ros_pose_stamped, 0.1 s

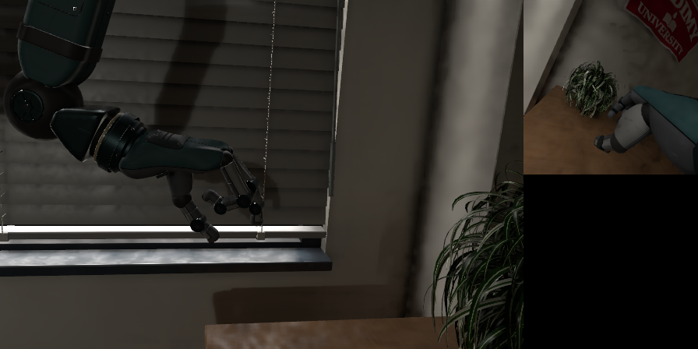R 504 -66 992, 50 5 -86, 82 -36 45, 26, tips 15 18 125, 16 74 125, 6 44 75. Camera 438 -587 1166, 18 96 -21, 98 -17 6
pose: {position: {x: 0.5041, y: -0.0660, z: 0.9922}, orientation: {x: 0.794, y: 0.549, z: 0.228, w: 0.126}}
gripper: {position: 0.0261}
thumb: {thumb_x: 0.0151, thumb_y: 0.0177, thumb_z: 0.1245}
index: {index_x: 0.0157, index_y: 0.0741, index_z: 0.1254}
middle: {middle_x: 0.0061, middle_y: 0.0437, middle_z: 0.0746}

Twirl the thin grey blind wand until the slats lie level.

pose: {position: {x: 0.5360, y: -0.0236, z: 0.9782}, orientation: {x: 0.777, y: 0.570, z: 0.248, w: 0.096}}
gripper: {position: 0.0227}
thumb: {thumb_x: 0.0151, thumb_y: 0.0188, thumb_z: 0.1245}
index: {index_x: 0.0147, index_y: 0.0741, index_z: 0.1254}
middle: {middle_x: 0.0061, middle_y: 0.0437, middle_z: 0.0736}
